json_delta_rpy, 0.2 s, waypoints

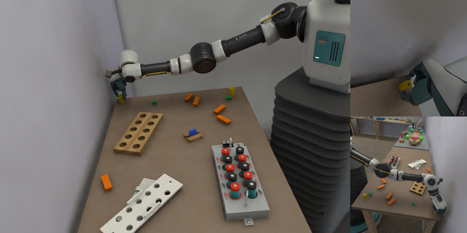R 466 -756 36, 0 0 -100, 11 -99 0, 20, tips 15 22 125, 15 72 126, 6 43 74, -10 40 66, -21 39 59. Base. Camera 1006 341 667, -51 -66 -55, -74 66 -10

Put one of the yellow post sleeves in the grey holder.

{"arm": {"position": {"x": 0.0, "y": -0.2, "z": 0.3}, "rotation": {"roll": -0.1, "pitch": 0.0, "yaw": 0.0}, "grip": 0.19, "thumb": {"thumb_x": 0.0, "thumb_y": 3.1, "thumb_z": 0.0}, "index": {"index_x": -0.1, "index_y": -3.1, "index_z": 0.0}, "middle": {"middle_x": -0.1, "middle_y": 0.2, "middle_z": -0.1}, "ring": {"ring_x": -0.1, "ring_y": 0.0, "ring_z": 0.0}, "little": {"little_x": -0.5, "little_y": 0.2, "little_z": 0.1}}, "base": {"forward": -0.1, "left": 0.0, "turn_left": 0.0}}
